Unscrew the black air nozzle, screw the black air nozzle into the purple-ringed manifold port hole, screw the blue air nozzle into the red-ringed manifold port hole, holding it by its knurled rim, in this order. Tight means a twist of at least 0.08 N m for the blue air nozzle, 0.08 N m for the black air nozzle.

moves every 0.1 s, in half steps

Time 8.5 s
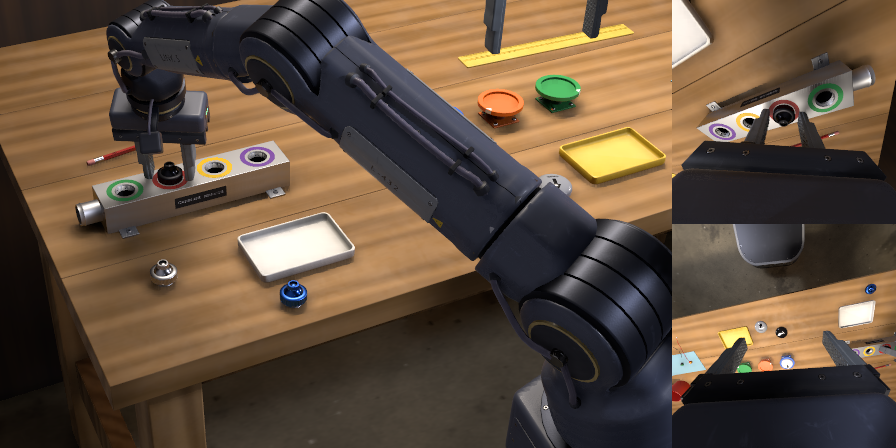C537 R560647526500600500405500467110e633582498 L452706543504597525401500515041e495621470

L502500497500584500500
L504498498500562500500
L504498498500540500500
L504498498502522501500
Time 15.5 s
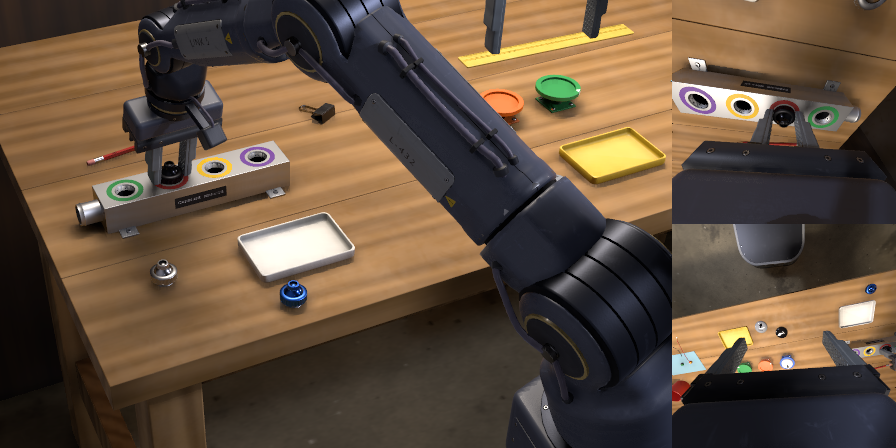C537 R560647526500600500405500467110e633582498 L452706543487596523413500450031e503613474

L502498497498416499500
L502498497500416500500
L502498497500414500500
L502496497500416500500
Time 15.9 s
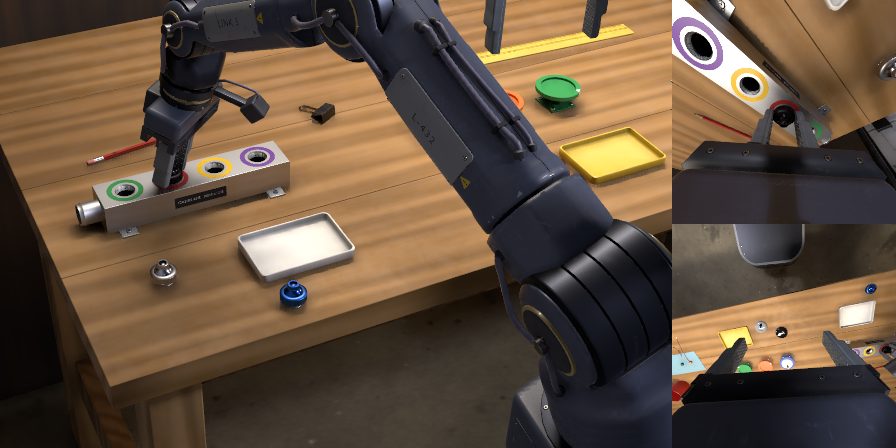C537 R560647526500600500405500467110e633582498 L451706542476597508467500405031e512614483

L504496495500414500500
L504496495500414500500
L504496495500414500500
L502496497500420500500
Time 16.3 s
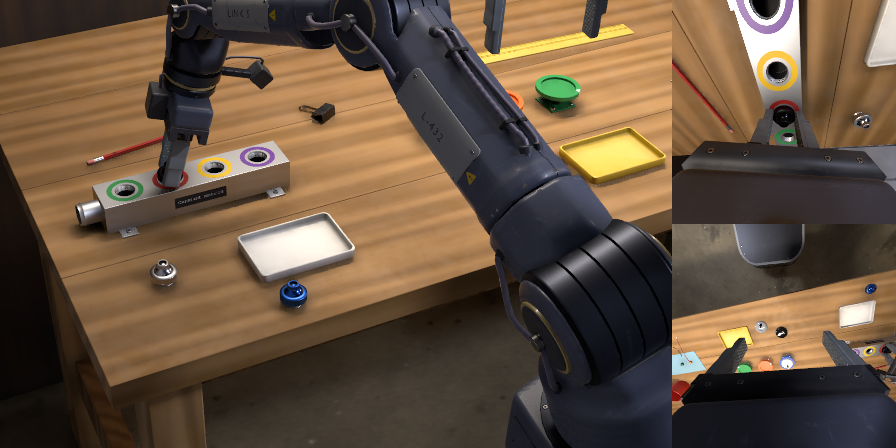C537 R560647526500600500405500467110e633582498 L451706542476597492530500405031e516622491

L504496498500436500500
L504496498502452501500
L504496498502474501500
L504498498499492502500
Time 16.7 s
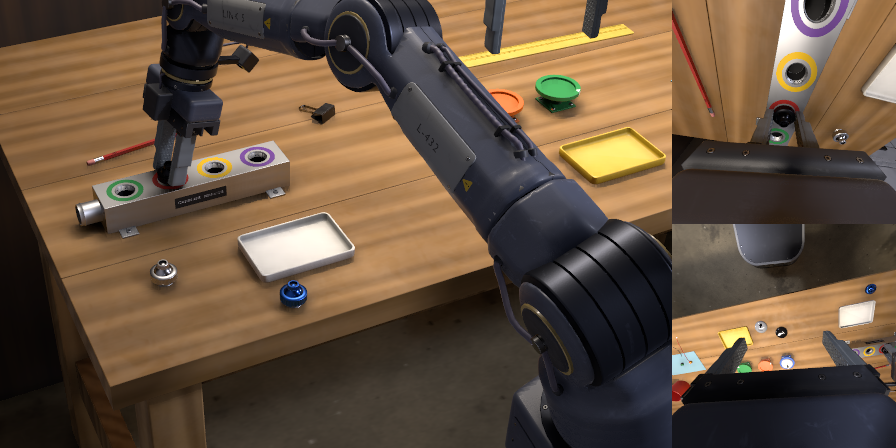C537 R560647526500600500405500467110e633582498 L451706542479597485557500418031e515630493

hold
L504498498500500500500
L504498498501500498510
L504498498500502500500
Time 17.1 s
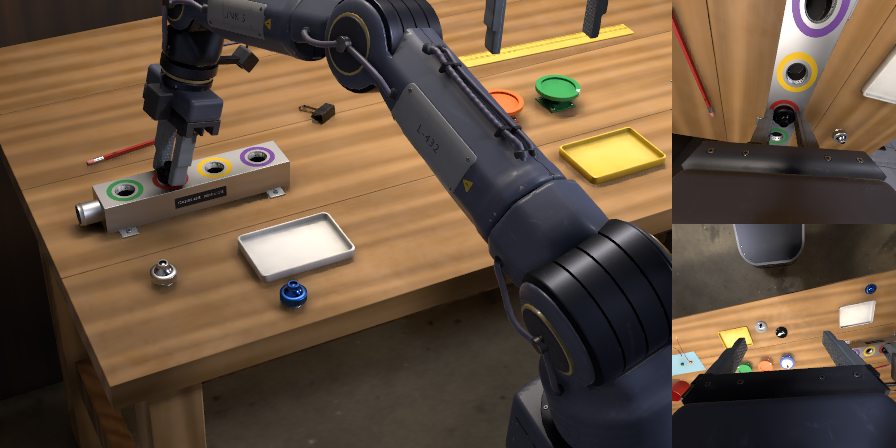C537 R560647526500600500405500467110e633582498 L451706542479597485557500418031e515630493

L504498498500506500500
L504498498500524500500
L504498498500546500500
L501496498500574500500
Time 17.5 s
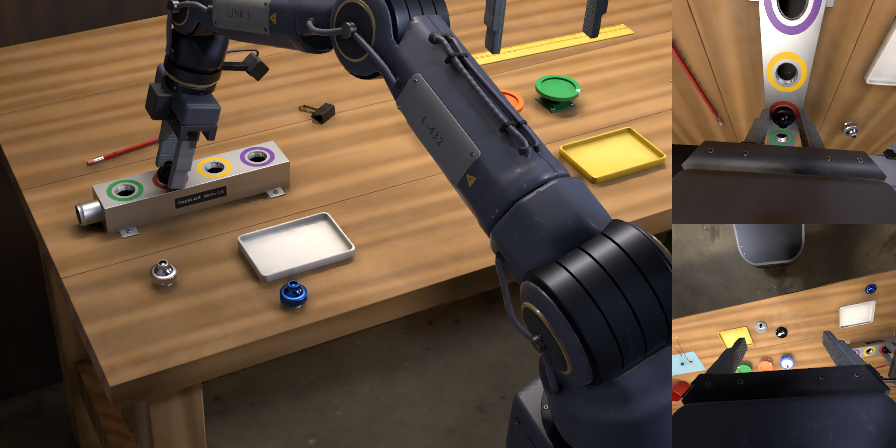C537 R560647526500600500405500467110e633582498 L452706542476597491535500406041e516625492

L500496500500596500500
L502496501500604500500
L503498500500604500500
L503498500500606500500
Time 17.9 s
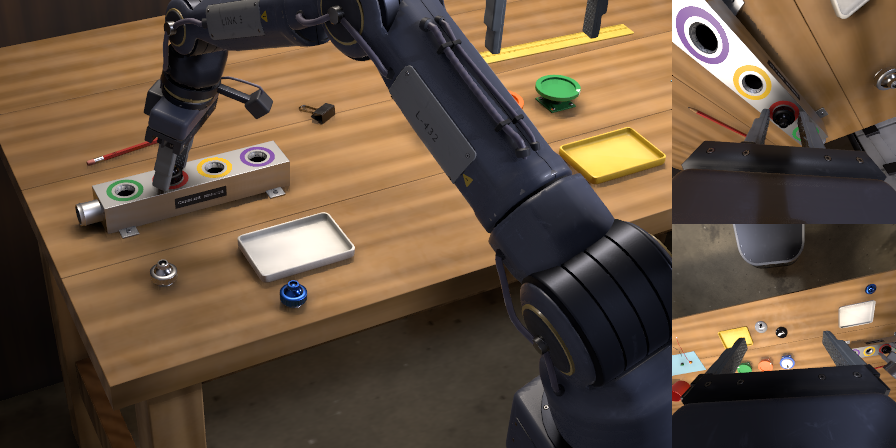C537 R560647526500600500405500467110e633582498 L452706542476597510459500409041e513615484

L503498500500608500500
L504498501500606500500
L503498500500608500500
L503496500500606500500
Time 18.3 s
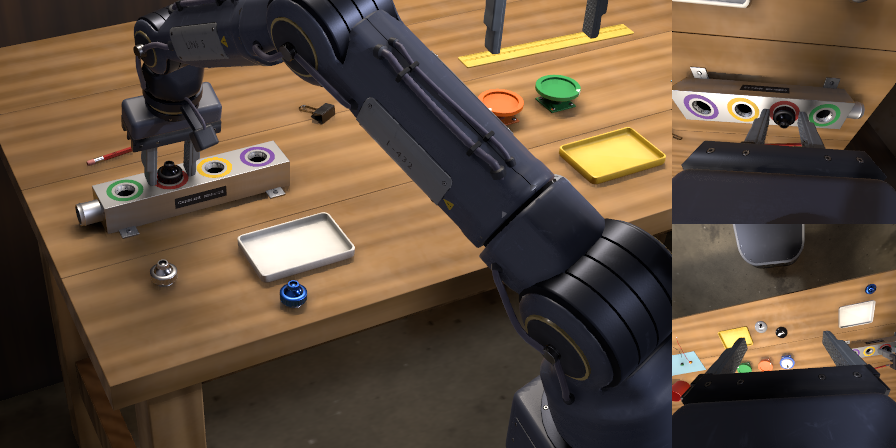C537 R560647526500600500405500467110e633582498 L452706543491597524406500466041e502614473

L504498498500604500500
L504498498500606500500
L504498498500604500500
L504498498500584500500
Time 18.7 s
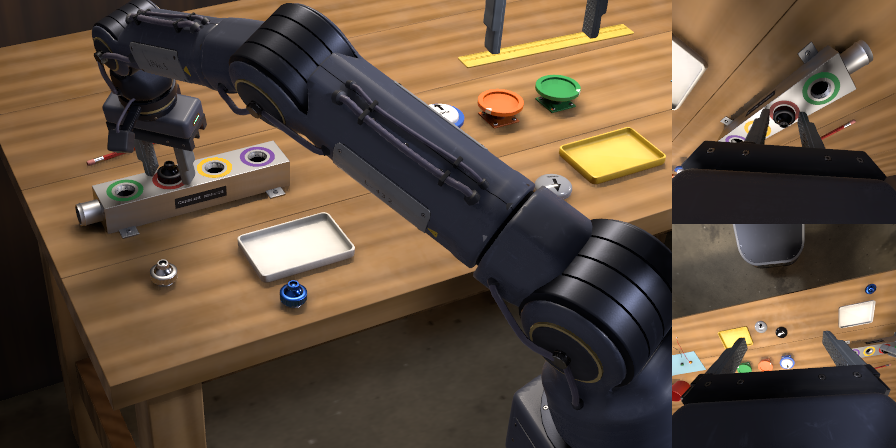C537 R560647526500600500405500467110e633582498 L452706543511597523409500541041e494624470

L504498498500562500500
L503498500500538500500
L503498500500522500500
L504498498502510501500
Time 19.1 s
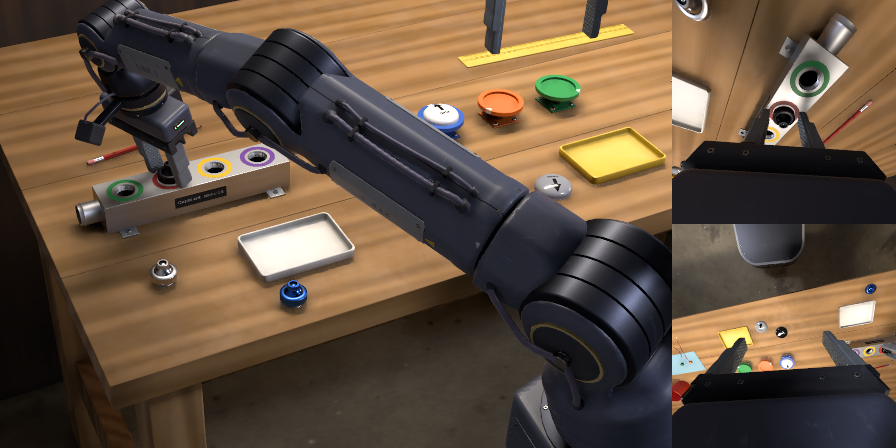C537 R560647526500600500406500467110e633582498 L452706543516597520423500563041e493632473

hold
L502498497500500500500
L503498500
hold
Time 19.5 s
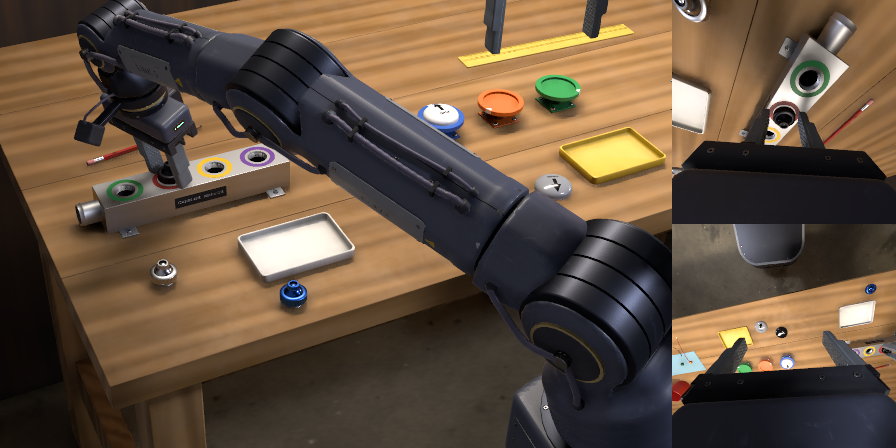C537 R560647526500600500405500467110e633582498 L452706543517597520423500564041e493632472

L503498500500500500485
hold
L502496497500496500500
L501496498500480500500
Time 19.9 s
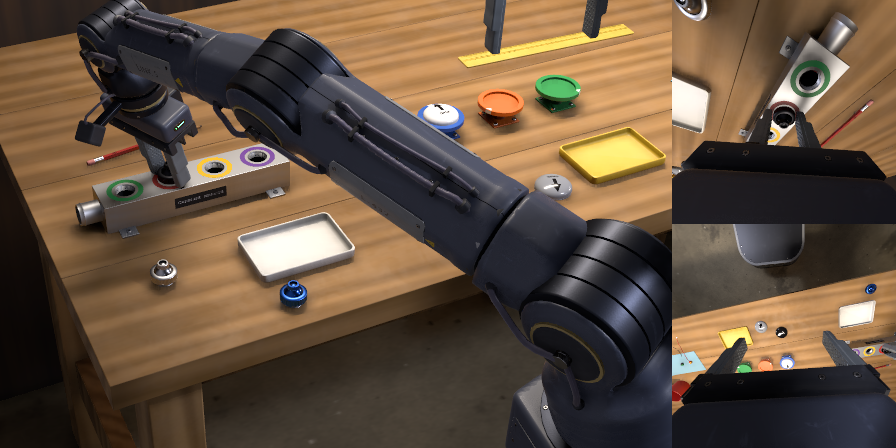C537 R560647526500600500405500467110e633582498 L452706543516597520421500562031e493632472

L503496500500462500500
L503498500502442501500
L503498500500426500500
L503496500500416500493
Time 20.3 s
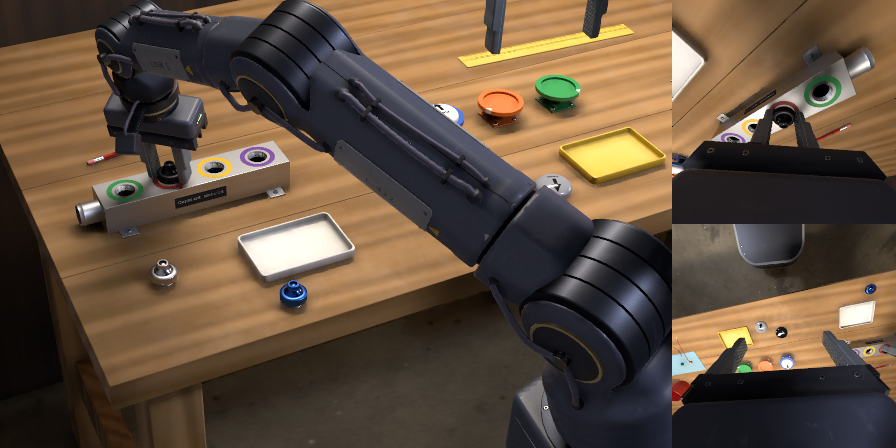C537 R560647526500600500406500467110e633582498 L452706543505597525402500519031e494623470

L503496500500416500500
L503496500500414500504
L503496500500416500500
L501496498500416500500
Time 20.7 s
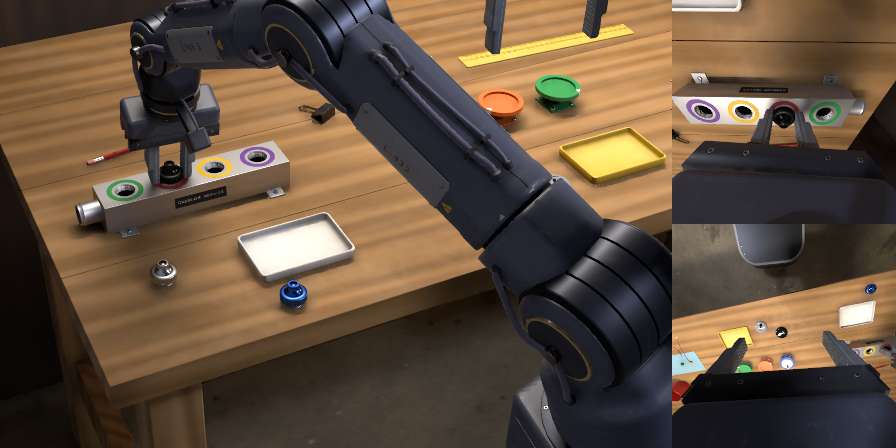C537 R560647526500600500405500467110e633582498 L452706543488597523410500456031e501615472

L501496498500416500500
L503496500500418500500
L503496500500416500500
L503496500500416500500
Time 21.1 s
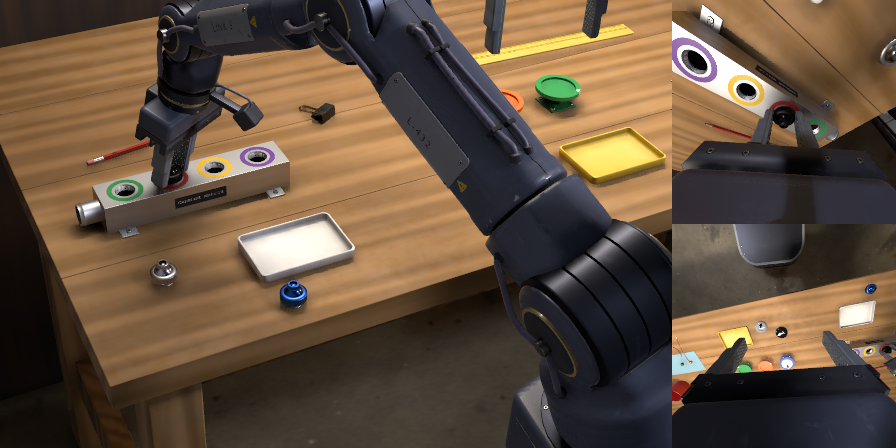C537 R560647526500600500405500467110e633582498 L452706542477597512453500412031e510613481

L501496498500416500500
L501496498500416500500
L501496498500416500500
L501496498502416501500
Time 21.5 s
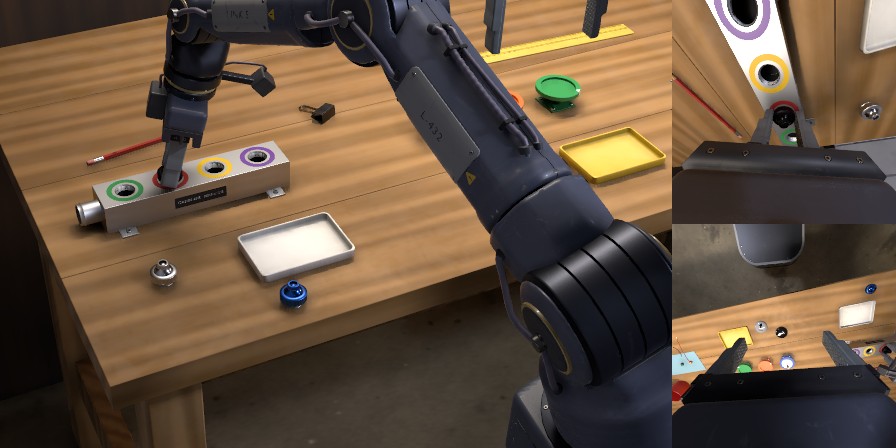C537 R560647526500600500405500467110e633582498 L452706542475597498508500400031e515620489

L503496500500420503500
L503496500499434502500
L503496500500452500500
L503496500502474501500
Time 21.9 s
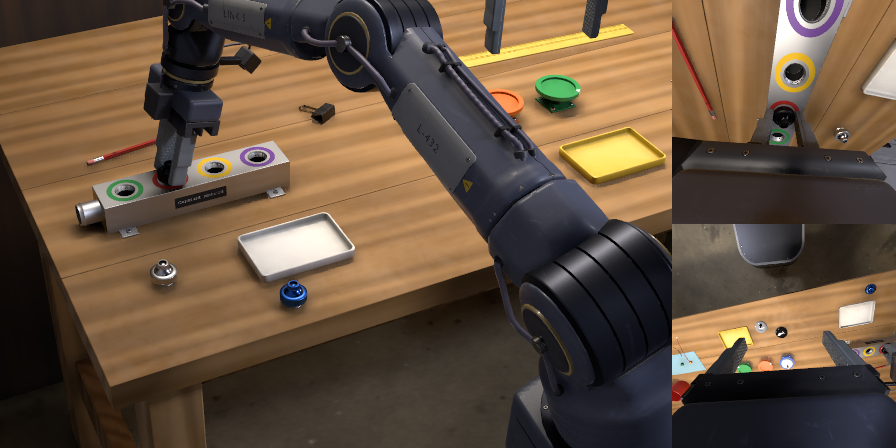C537 R560647526500600500406500467110e633582498 L452706542479597486554499416031e515630493

hold
hold
L503498500500502500510
L503498500500506500500
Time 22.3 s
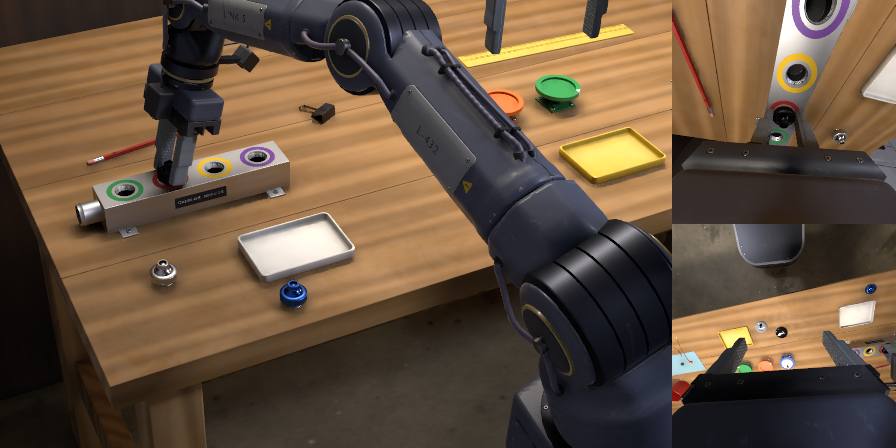C537 R560647526500600500405500467110e633582498 L452706542479597485557499418031e515631494

L503498500500524500500
L501498498500548500500
L501496498500576500500
L501496498500594500500
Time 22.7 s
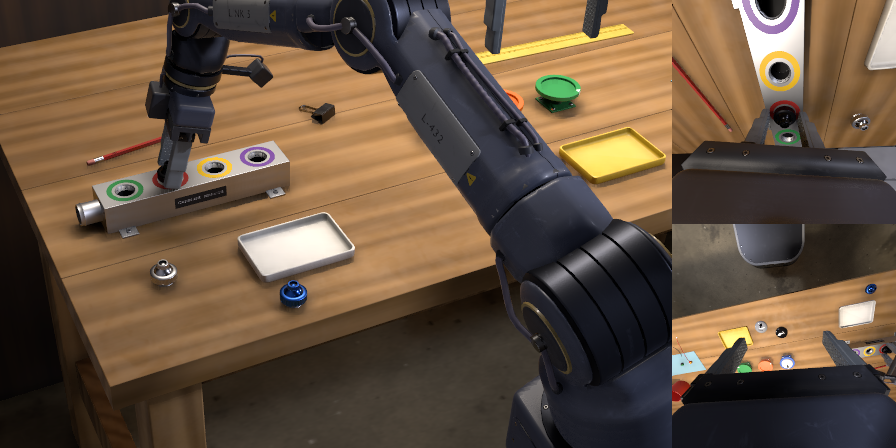C537 R560647526500600500405500467110e633582498 L451706542475597493526499404041e516623491

L503498500501604498500
L503498500501608498500
L503498500500608500500
L503498500500604500500
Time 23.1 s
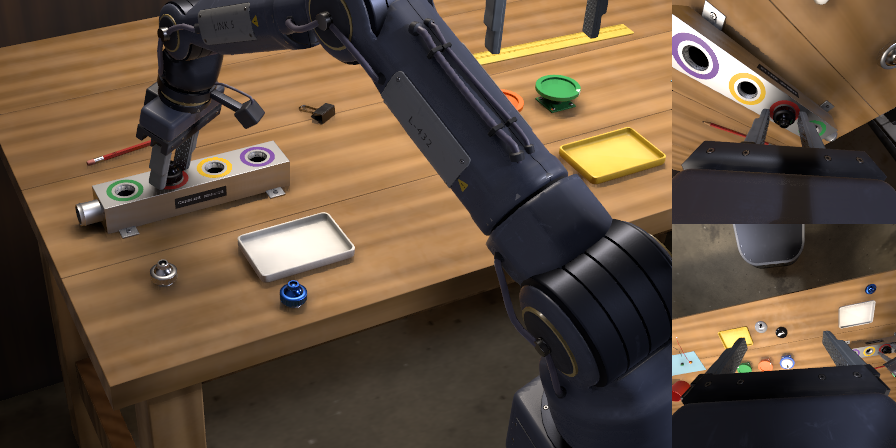C537 R560647526500600500405500467110e633582498 L452706543479597515441500419041e510614482

L503498500500604500500
L503496500502604501500
L504496498500606500500
L504498498500608500500
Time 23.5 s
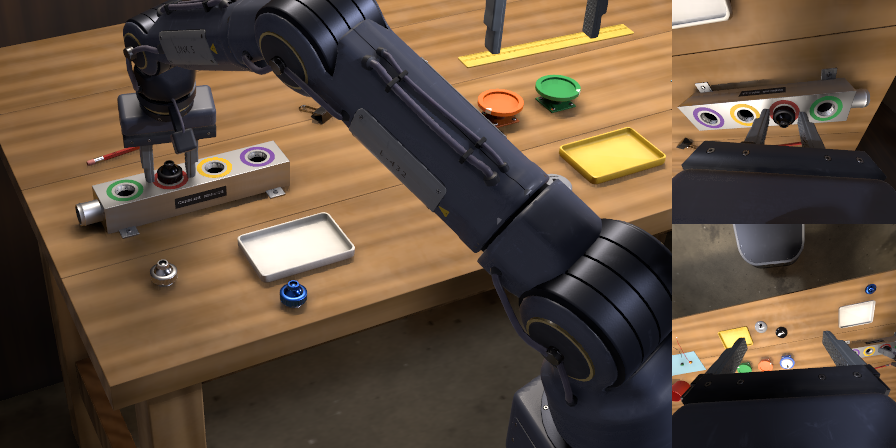C537 R560647526500600500405500467110e633582498 L452706543496597525401500485041e499616472

L504500498500606500500
L504498498500604500500
L504498498500584500500
L504498498500562500500
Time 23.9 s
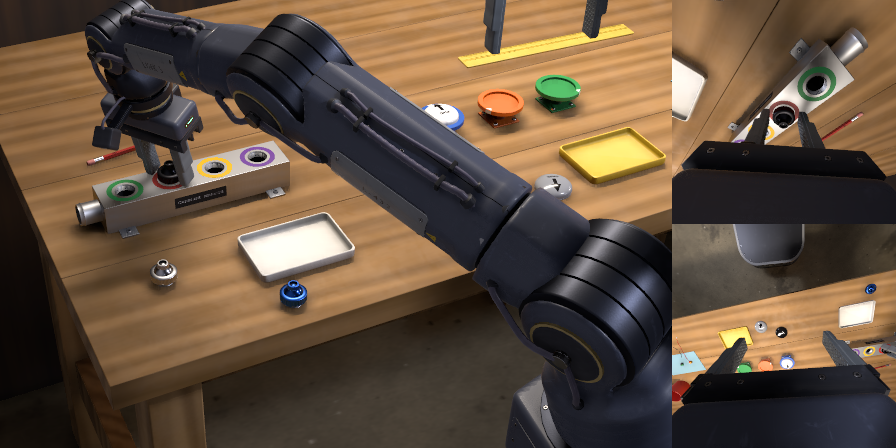C537 R560647526500600500405500467110e633582498 L452706543513597522414500551041e493627471

L504498498500538500500
L503498500502522501500
L503498500502510501500
hold
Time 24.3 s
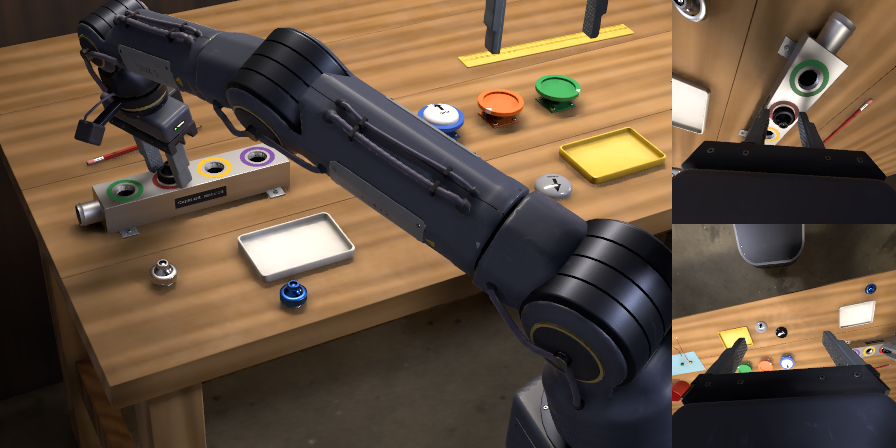C537 R560647526500600500405500467110e633582498 L452706543516597520423500564041e493631472

hold
L504498498500500500500
L504498498500500500485
hold
L501496498500496500500
L501496498500480500500
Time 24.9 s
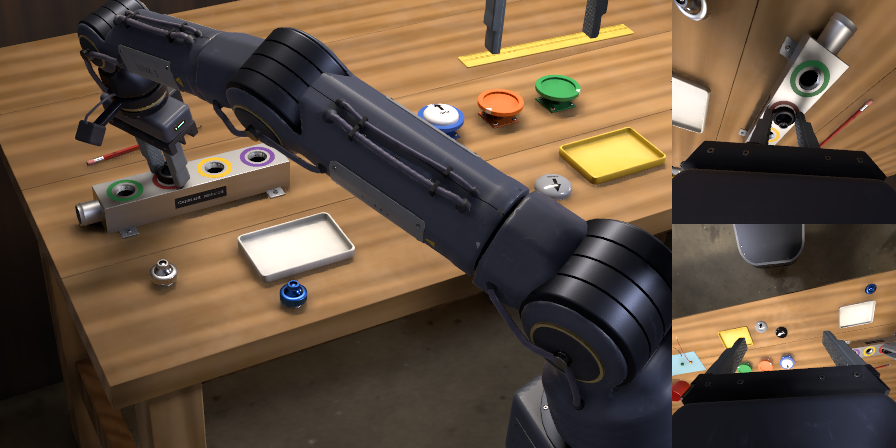C537 R560647526500600500405500467110e633582498 L452706543516597520421500561031e493631472

L503498500500462500500
L503498500500442500500
L500498500500426500500
L500498500500418500492
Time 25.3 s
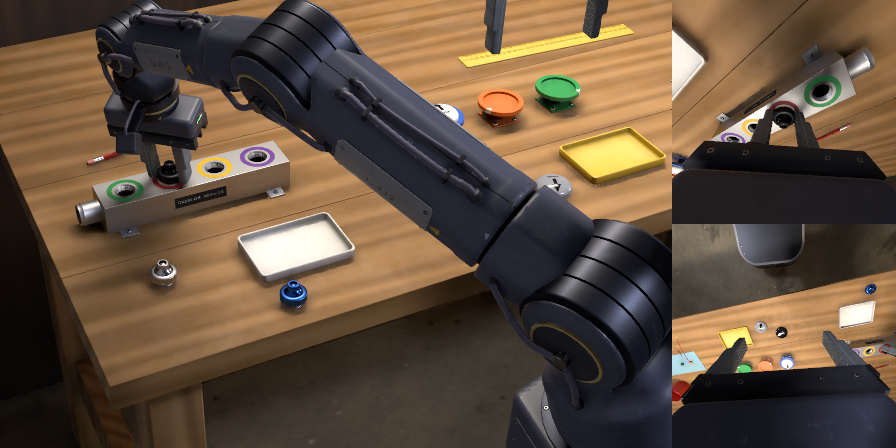C537 R560647526500600500405500467110e633582498 L452706543505597525402500519031e494623470

L500498500500416500500
L501498498500416500500
L501498498500414500500
L501498498500416500500
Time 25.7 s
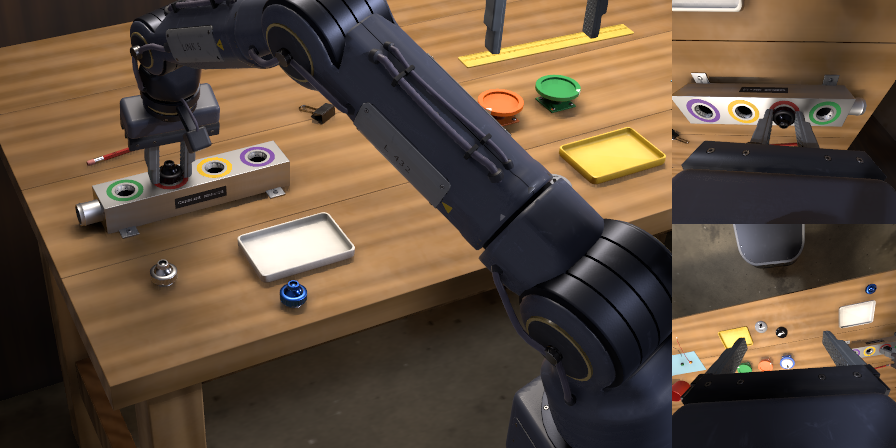C537 R560647526500600500405500467110e633582498 L452706543489597523410500457031e501615473

L501498498500416500500
L501498498500414500500
L501498498500416500500
L501498498500414500500
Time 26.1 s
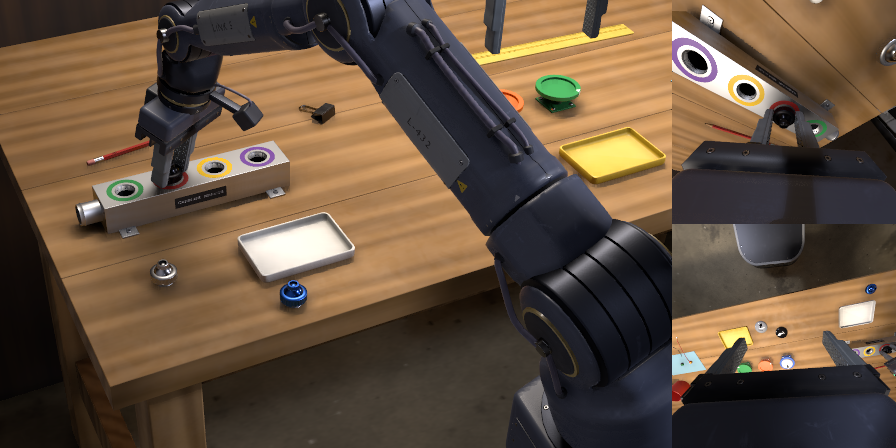C537 R560647526500600500405500467110e633582498 L452706542477597512453500411031e510613481

L501498498500414500500
L501498496500416500500
L501498496500416500500
L501498496500418500500
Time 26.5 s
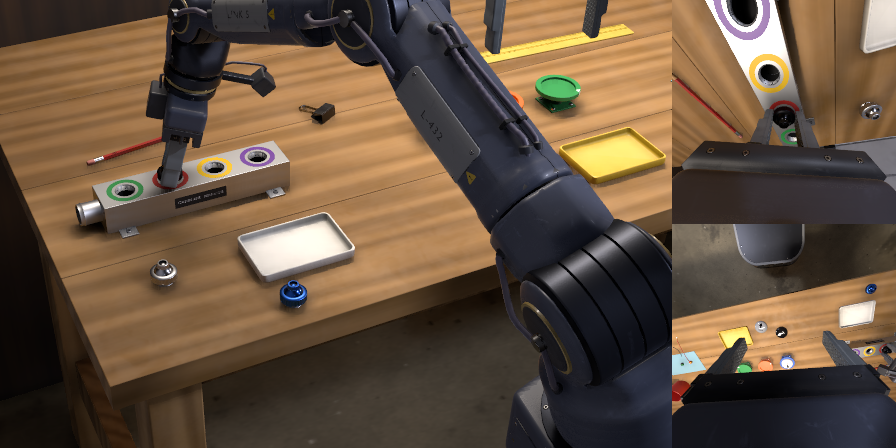C537 R560647526500600500405500467110e633582498 L452706542475597496516500401031e515619489

L502498497500420503500
L502498497500434503500
L502498497500452500500
L502498497500474500500
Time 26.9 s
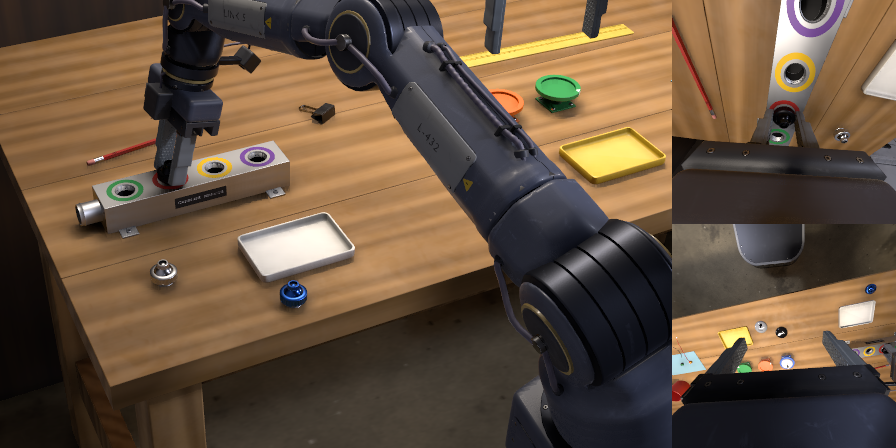C537 R560647526500600500405500467110e633582498 L452706542479597485556500417031e515629493

hold
hold
L501498498500502500510
L501498498500506500500
L501498498502524501500
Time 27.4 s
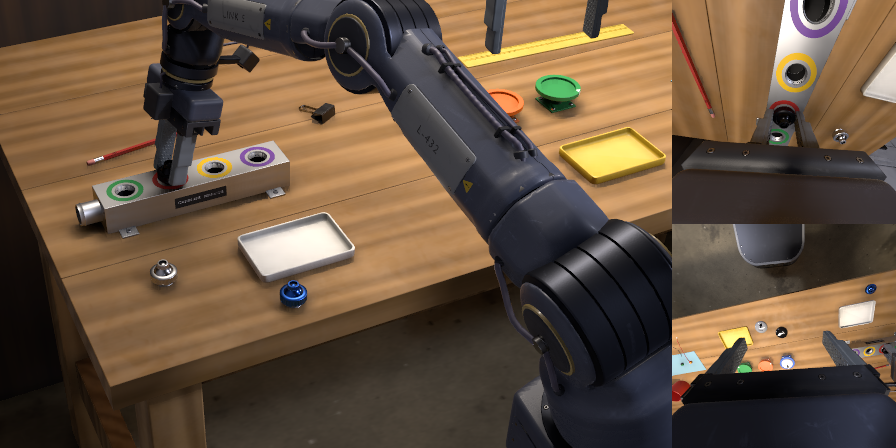C537 R560647526500600500405500467110e633582498 L452706542479597485556500417031e515630493

L501498498500546500500
L503498500500574500500
L503498500500594500500
L503496500500606500500
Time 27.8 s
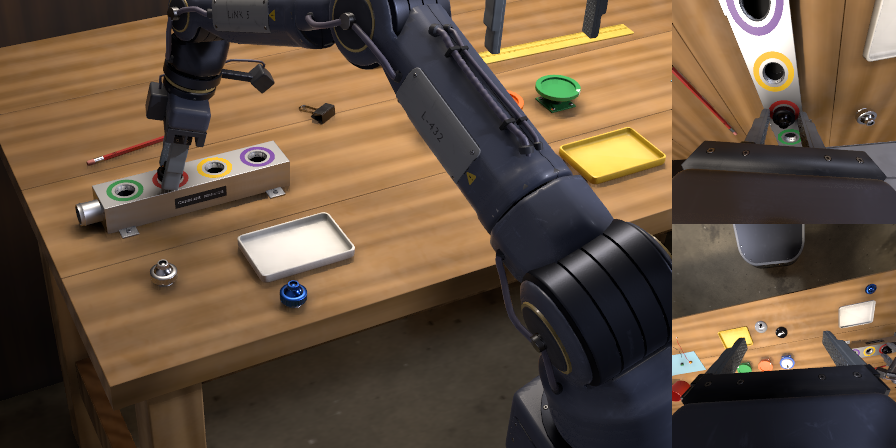C537 R560647526500600500406500467110e633582498 L451706542475597496517500401041e515619489

L503496500500606500500
L503498500500604500500
L504498501500604500500
L504498501500604500500
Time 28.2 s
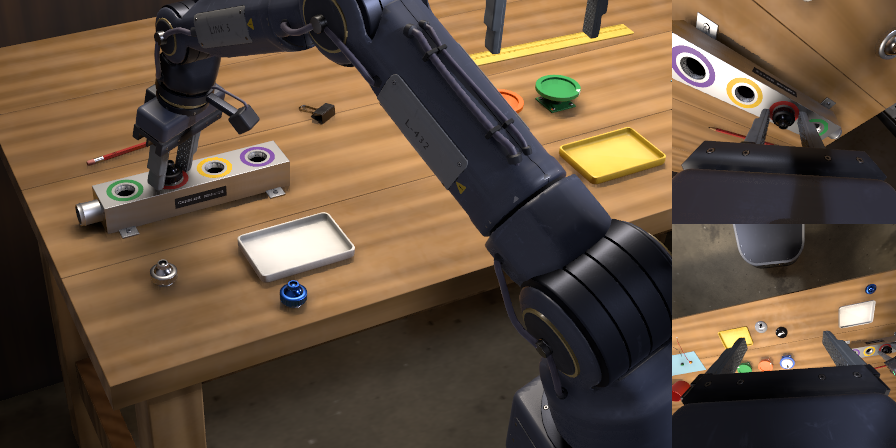C537 R560647526500600500405500467110e633582498 L452706543481597517433500426041e508613479

L503496500500606500500
L503496500501606498500
L503498500501606498500
L504500498502606501500
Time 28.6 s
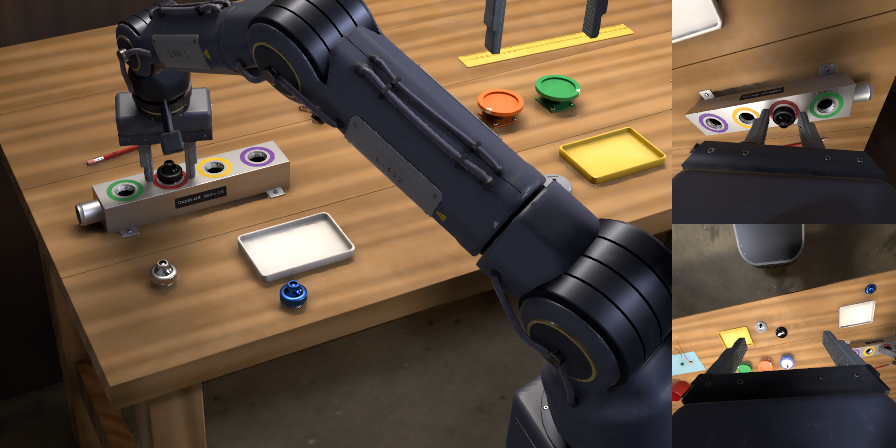C537 R560647526500600500405500467110e633582498 L452706543500597525400501496041e497619470

L504498498502600501500
L504498498500584500500
L504498498500564500500
L504498498500540500500
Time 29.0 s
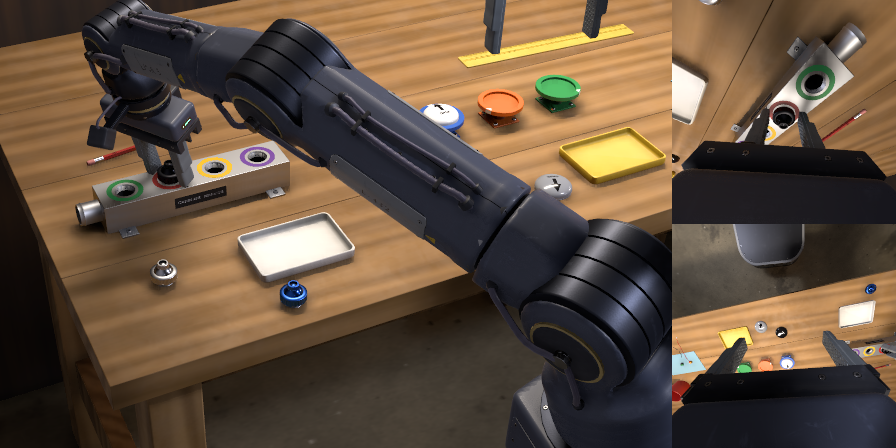C537 R560647526500600500405500467110e633582498 L452706543515597521417500556041e493629472

L504498498500522500500
hold
L503498500500502500500
hold
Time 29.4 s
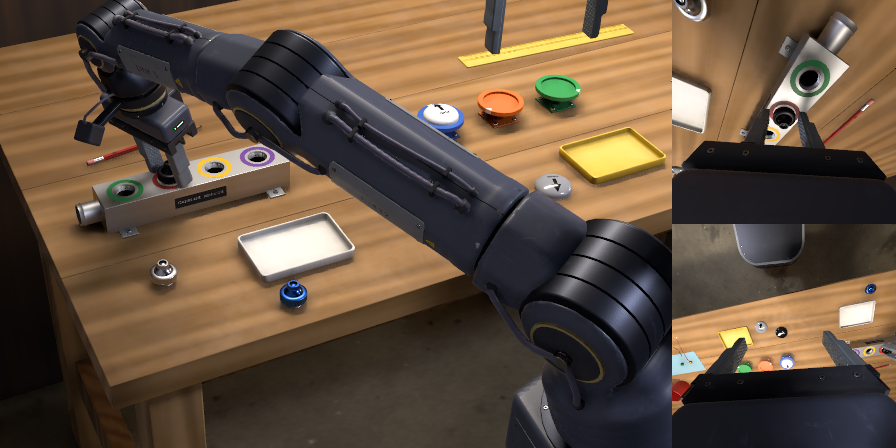C537 R560647526500600500406500467110e633582498 L452706543517597520423501564041e493632473

hold
L504498498502500501485
L504498498502496501500
L501496498500480500500
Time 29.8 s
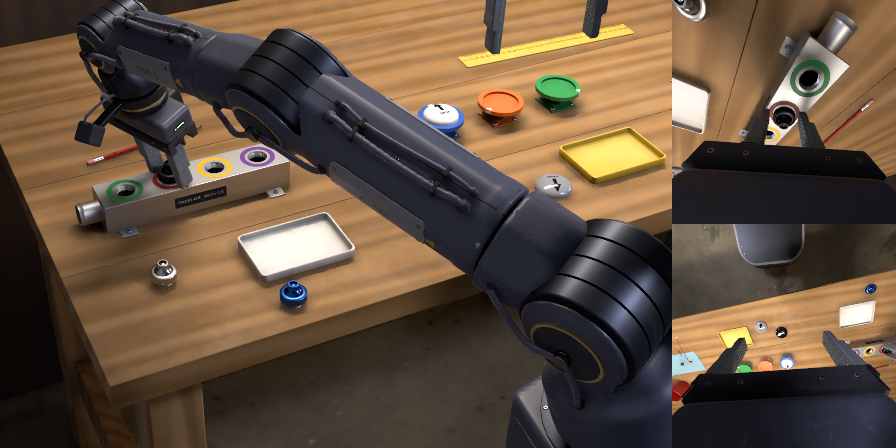C537 R560647526500600500405500467110e633582498 L452706543516596520422500563041e492631472

L501498498500462500500
L501496498500442500500
L501496498500426500500
L501496498499418502492
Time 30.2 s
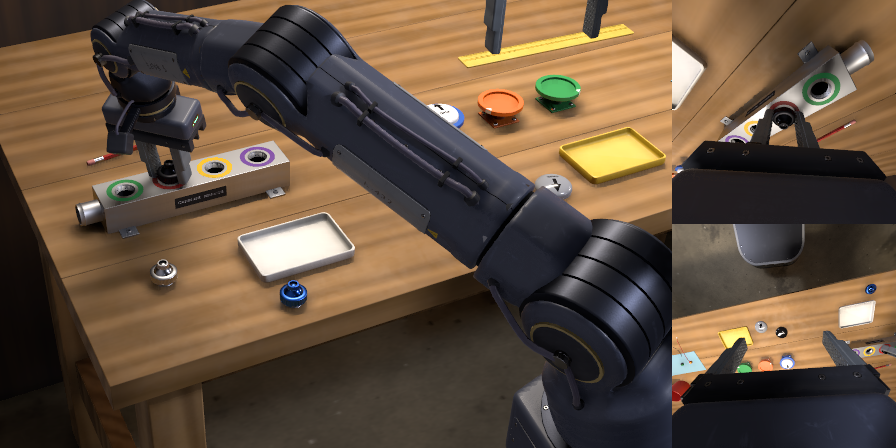C537 R560647526500600500405500467110e633582498 L452706543507596525404500526031e494623469

L501496498500416500500
L501496498500414500500
L501496498500416500500
L501496498500416500500
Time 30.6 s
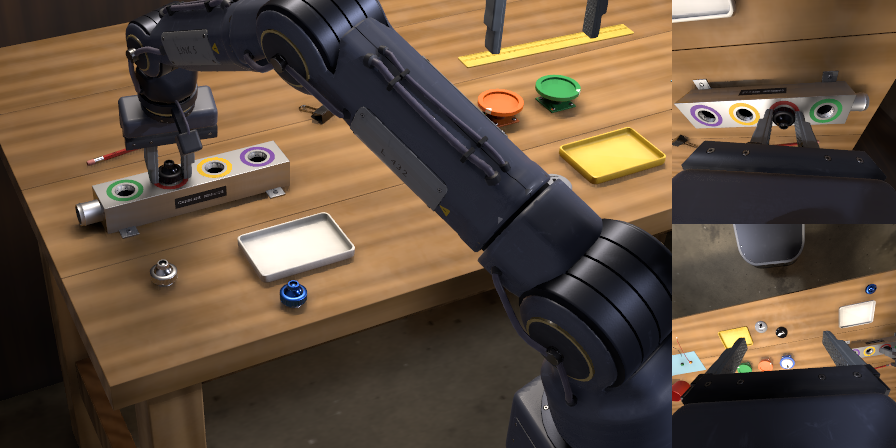C537 R560647526500600500405500467110e633582498 L452706543490597524407500464031e501614472

L501496498500416500500
L501496498500416500500
L502496497500414500500
L502496497500416500500
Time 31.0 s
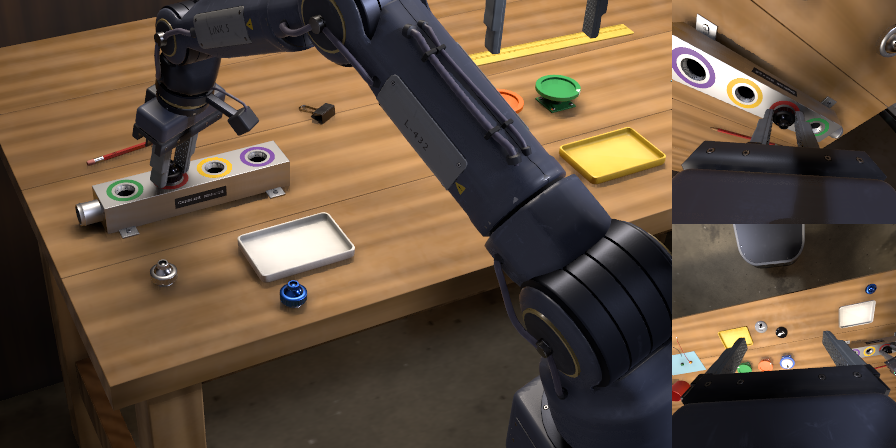C537 R560647526500600500405500467110e633582498 L452706543478597514446500416031e510613481

L502496497500414500500
L502496497500416500500
L502496497500416500500
L502496497500416500500
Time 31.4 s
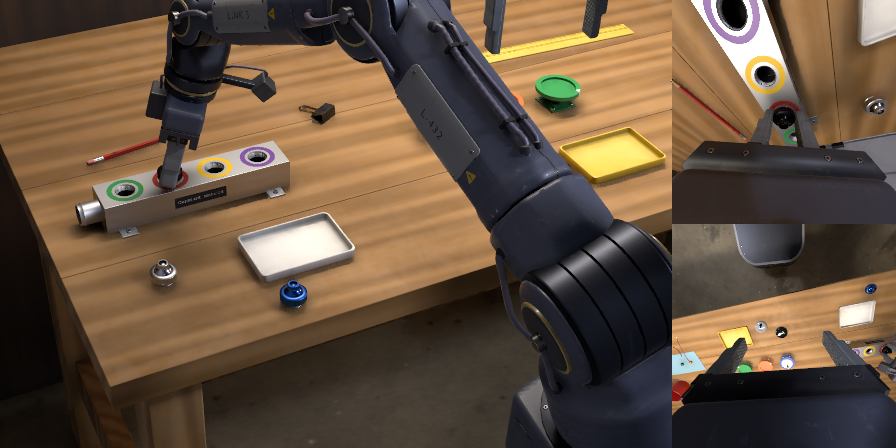C537 R560647526500600500405500467110e633582498 L452706542475597498508500400031e516619489

L502496497500420500500
L502496497500434500500
L502496497500452503500
L502496497500476503500
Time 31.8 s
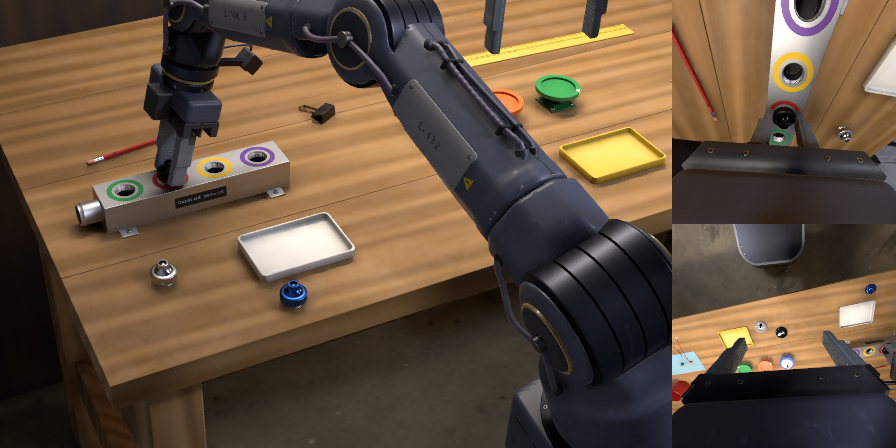C537 R560647526500600500405500467110e633582498 L452706542479597486554500416031e515629493

L504496498500492500500
hold
hold
L504496498500502500510
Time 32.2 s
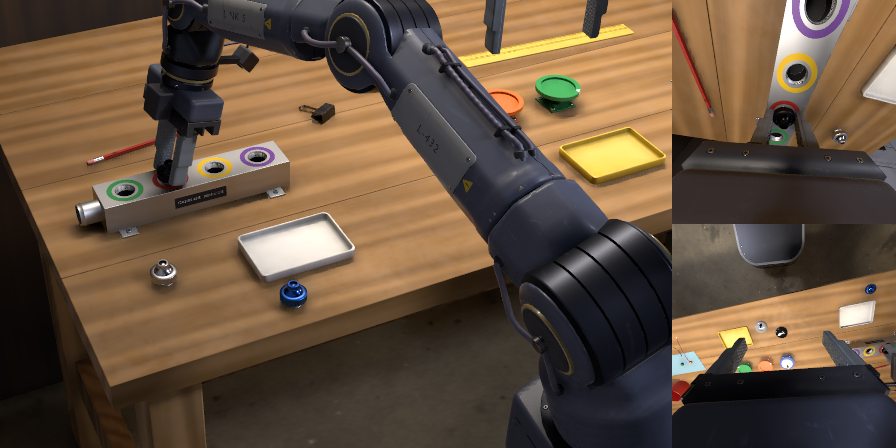C537 R560647526500600500405500467110e633582498 L452706542479597485557500418031e515630493

L504496498500506500500
L504496498500524500500
L501496498500546500500
L501498498500574500500
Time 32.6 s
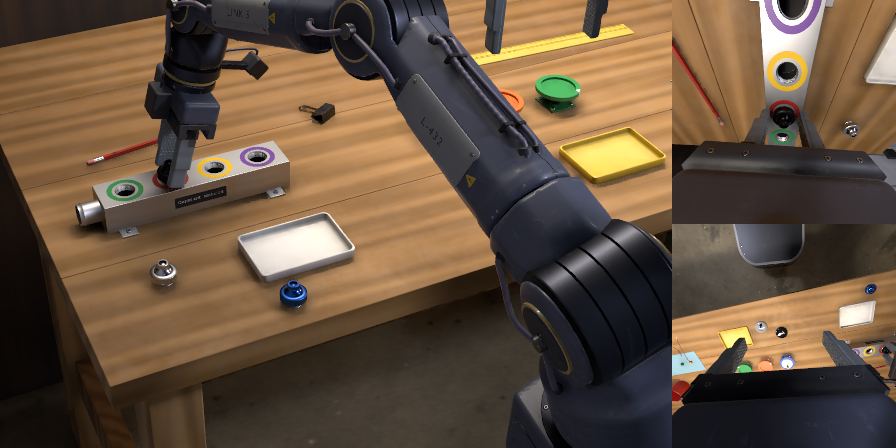C537 R560647526500600500405500467110e633582498 L451705542476597491535500406041e516626492

L501498498500594500500
L504498501500606500500
L504498501500606500500
L503498500500606500500
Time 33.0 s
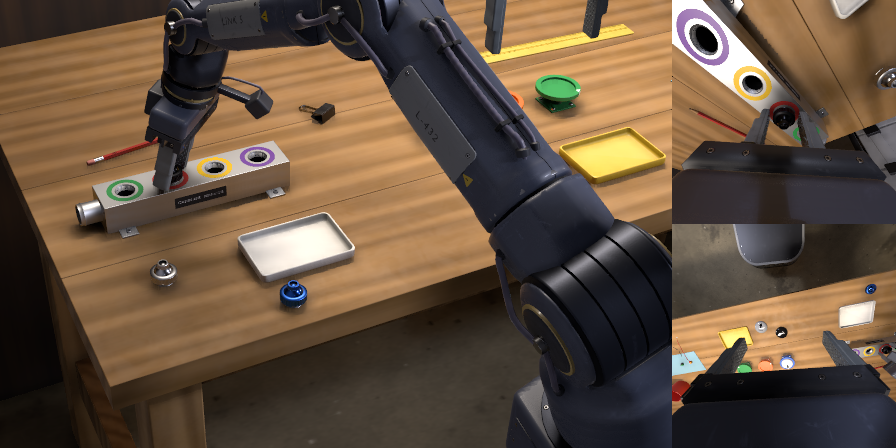C537 R560647526500600500405500467110e633582498 L452706542477597510458500409041e513615484

L503496500500606500500
L503498500500604500500
L503498500500606500500
L503496500500608500500
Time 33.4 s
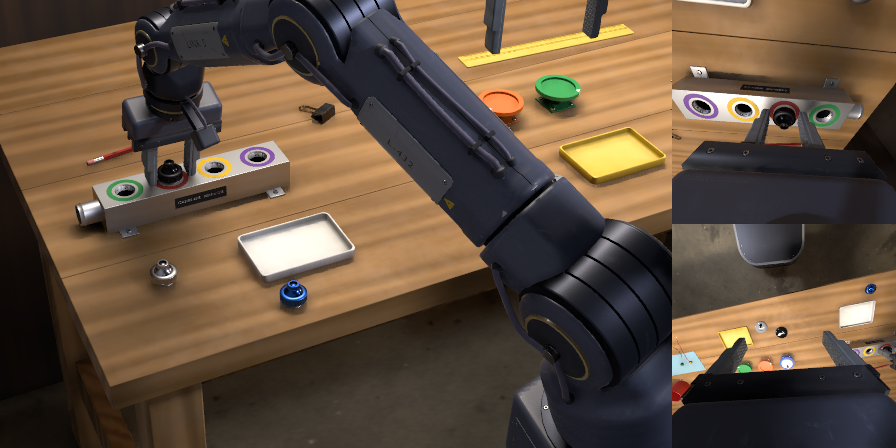C537 R560647526500600500405500467110e633582498 L452706543491597524406500466041e502614474

L503496500500608500500
L504498498500606500500
L504498498500602500500
L504498498501586498500
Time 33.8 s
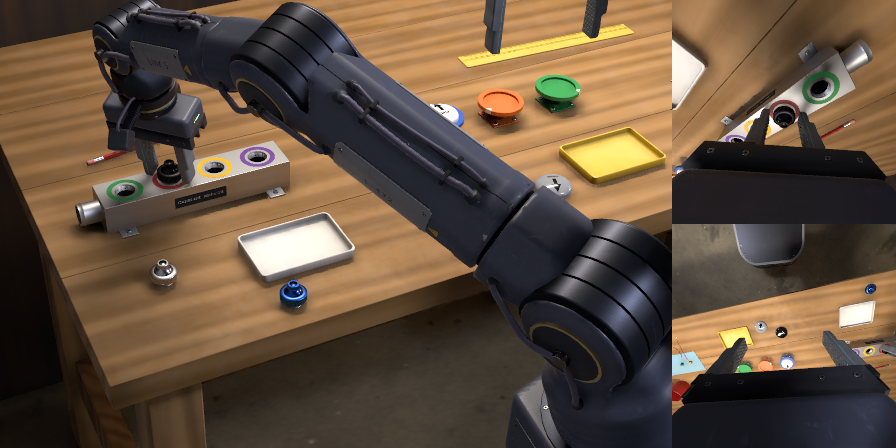C537 R560647526500600500405500467110e633582498 L452705543511597523409500542041e494624470

L504500498501562498500
L504498498502538501500
L504498498500522503500
hold
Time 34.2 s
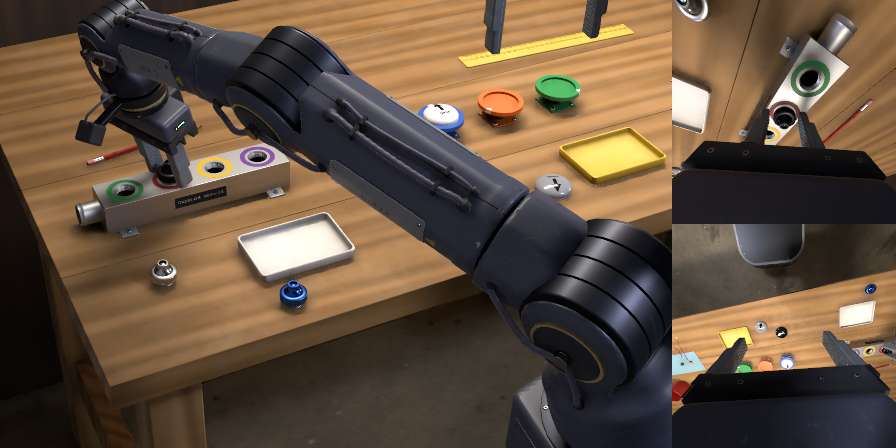C537 R560647526500600500406500467110e633582498 L452706542516597520423500564041e493631472

L503498500500502500500
hold
hold
L503498500500498500485
L503498500500496500500
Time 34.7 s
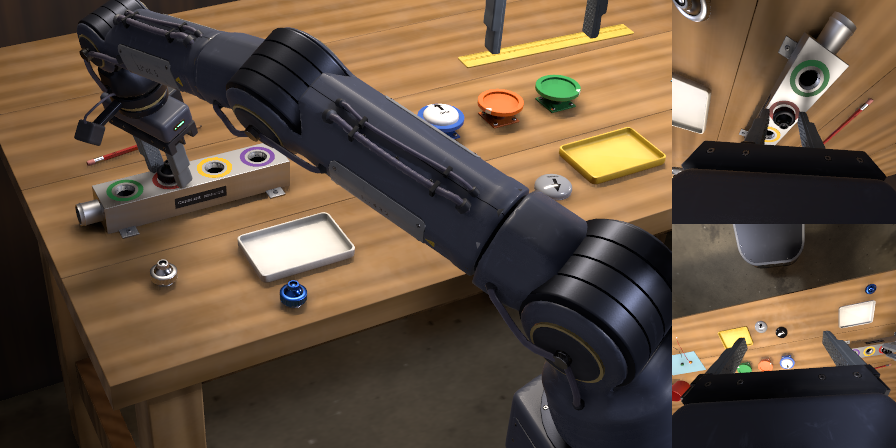C537 R560647526500600500405500467110e633582498 L452706543516597520423500564041e493631472

L503498500500482500500
L503496500500464500500
L501496498500442500500
L501496498500424500500
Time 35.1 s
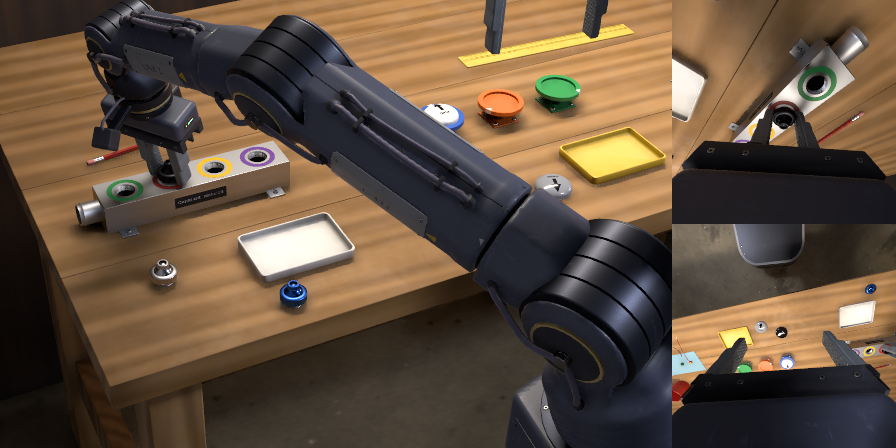C537 R560647526500600500405500467110e633582498 L452706543511597523409500541031e493626470

L501496498500416500493
L501496498500414500500
L501496498500416500500
L501496498500416500500
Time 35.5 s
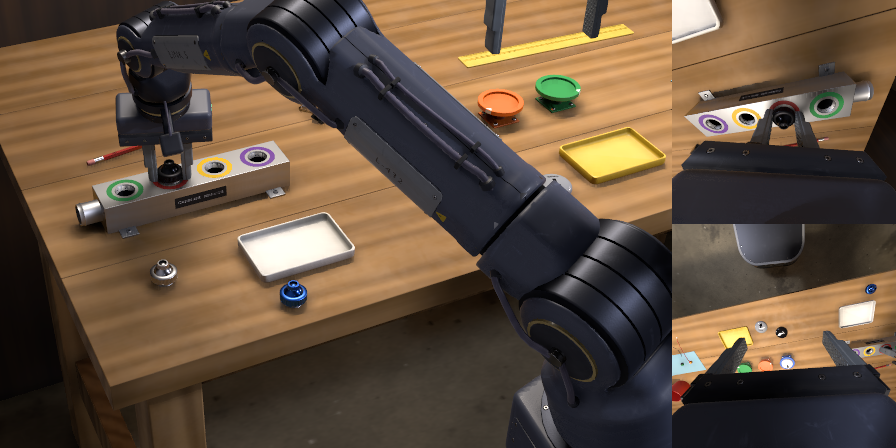C537 R560647526500600500405500467110e633582498 L452706543495597525402500479031e499616471

L502496497500416500500
L502496497500418500500
L502496497500416500500
L502496497500416500500
